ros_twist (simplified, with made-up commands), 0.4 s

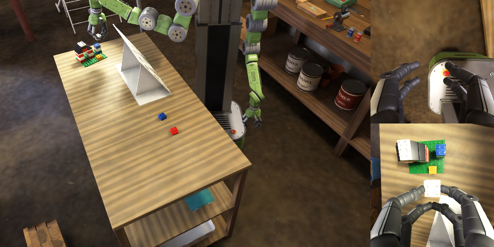R -17 -717 975, 2 -13 -99, -62 77 -11, 25, tips 19 -20 146, 18 21 146, -18 4 140, -18 -6 141. L 248 206 443, 0 0 -100, 0 -100 0, 49, tips 18 33 146, 18 -33 146, -18 -33 146, -18 33 146. Base. Camera 1544 -266 1865, -68 2 -73, 5 100 -2

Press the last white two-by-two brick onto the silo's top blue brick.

right_twist: {linear: {x: -0.001, y: -0.001, z: 0.000}, angular: {x: 0.00, y: 0.00, z: 0.00}}
right_gripper: {position: 0.010}
right_thumb: {thumb_x: 0.000, thumb_y: 0.000, thumb_z: 0.000}
right_index: {index_x: 0.000, index_y: 0.000, index_z: 0.000}
right_middle: {middle_x: 0.000, middle_y: 0.000, middle_z: 0.000}
right_ring: {ring_x: 0.000, ring_y: 0.000, ring_z: 0.000}
left_twist: {linear: {x: 0.000, y: 0.000, z: 0.000}, angular: {x: 0.00, y: 0.00, z: 0.00}}
left_gripper: {position: 0.050}
left_thumb: {thumb_x: 0.000, thumb_y: 0.000, thumb_z: 0.000}
left_index: {index_x: 0.000, index_y: 0.000, index_z: 0.000}
left_middle: {middle_x: 0.000, middle_y: 0.000, middle_z: 0.000}
left_ring: {ring_x: 0.000, ring_y: 0.000, ring_z: 0.000}
cmd_vel: {linear: {x: -0.180, y: -0.085}, angular: {z: 0.000}}
